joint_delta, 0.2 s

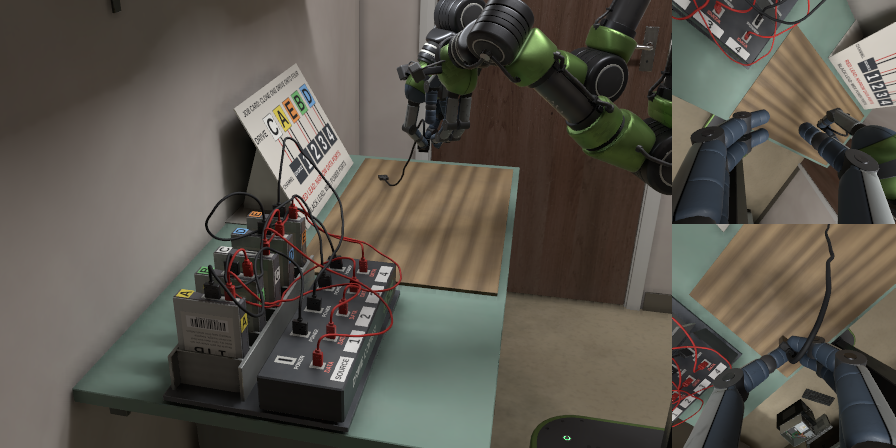R joints -38 19 102 4 -84 165, 508 96 242, 4 -11 -99, -63 -78 6, 3, tips 0 -2 142, 12 12 143, -12 24 146. L joints 22 -1 133 59 -98 130, 470 221 314, 27 -27 -92, 52 -77 38, 32, tips 0 25 145, 12 -24 147, -12 -24 146. Torso joints 777. Base. Camera 324 1402 690, 24 -87 -43, -97 -26 -2

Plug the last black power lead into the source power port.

R499501499499500500497t500522486i500471482m500499500 L501500499501500499501t500500500i500500500m500500500 B500546501
